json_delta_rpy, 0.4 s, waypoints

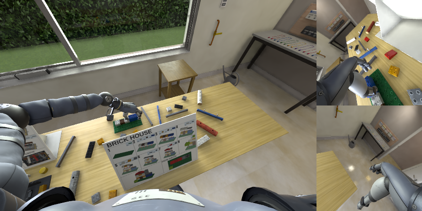R 477 -697 487, 0 0 -100, 69 -72 0, 96, tips 15 -12 123, 21 106 124, 4 106 125, -13 107 122, -28 104 102. L 512 163 77, 0 -1 -100, -22 98 -1, 54, tips 15 -12 124, 24 -81 125, 6 -81 125, -10 -40 66, -21 -39 60. Base. Head 0 52. Camera 125 0 696, 62 0 -78, 0 -100 0

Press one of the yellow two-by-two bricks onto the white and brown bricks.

{"right": {"position": {"x": 0.2, "y": -0.4, "z": -0.4}}, "left": {"position": {"x": -30.5, "y": -7.0, "z": -10.6}, "rotation": {"roll": 0.4, "pitch": 0.0, "yaw": -25.4}, "grip": 0.56, "thumb": {"thumb_x": -0.4, "thumb_y": 0.6, "thumb_z": 0.0}, "index": {"index_x": 0.0, "index_y": -0.9, "index_z": 0.0}, "ring": {"ring_x": -0.1, "ring_y": 0.4, "ring_z": -0.5}, "little": {"little_x": 0.2, "little_y": 0.0, "little_z": 0.1}}}
